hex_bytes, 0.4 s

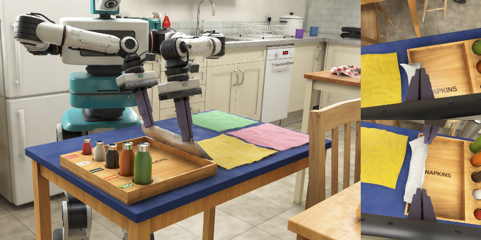R -86 381 1352, 31 89 -33, -73 0 -69, 2. L 34 382 1222, 19 96 -20, -73 0 -68, 2. Base. Camera 480, 1 26 97, 100 -3 0

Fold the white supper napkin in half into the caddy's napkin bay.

7919948CE800800800FE17BF9878DF800800800FFF800800800
